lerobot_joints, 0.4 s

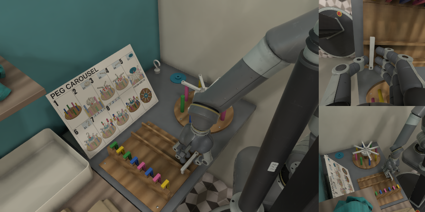R joints -51 6 26 144 -17 29 15, 143 330 45, 5 9 -99, 45 89 11, 17, tips 0 -21 176, 30 19 178, 0 19 178, -30 19 178. Torso joints 679. Base. Camera -388 292 847, 68 20 -71, 24 -97 -4
{"j1.pos": -51.4, "j2.pos": 6.0, "j3.pos": 26.4, "j4.pos": 143.7, "j5.pos": -17.2, "j6.pos": 29.3, "j7.pos": 15.4, "grip.pos": 11, "thumb_x.pos": 0.0, "thumb_y.pos": -21.0, "thumb_z.pos": 175.8, "index_x.pos": 30.3, "index_y.pos": 19.0, "index_z.pos": 178.1, "middle_x.pos": 0.0, "middle_y.pos": 19.2, "middle_z.pos": 178.3, "ring_x.pos": -30.3, "ring_y.pos": 19.0, "ring_z.pos": 177.7, "t1.pos": 678.6, "forward.pos": 0.0, "left.pos": 0.0, "turn_left.pos": 0.0}

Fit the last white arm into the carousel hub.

{"j1.pos": -51.4, "j2.pos": 6.2, "j3.pos": 26.3, "j4.pos": 143.9, "j5.pos": -17.4, "j6.pos": 28.9, "j7.pos": 15.7, "grip.pos": 5, "thumb_x.pos": 0.0, "thumb_y.pos": -16.0, "thumb_z.pos": 175.8, "index_x.pos": 30.3, "index_y.pos": 14.0, "index_z.pos": 178.1, "middle_x.pos": 0.0, "middle_y.pos": 14.2, "middle_z.pos": 178.3, "ring_x.pos": -30.3, "ring_y.pos": 15.0, "ring_z.pos": 177.7, "t1.pos": 678.6, "forward.pos": 0.1, "left.pos": 0.0, "turn_left.pos": 0.0}
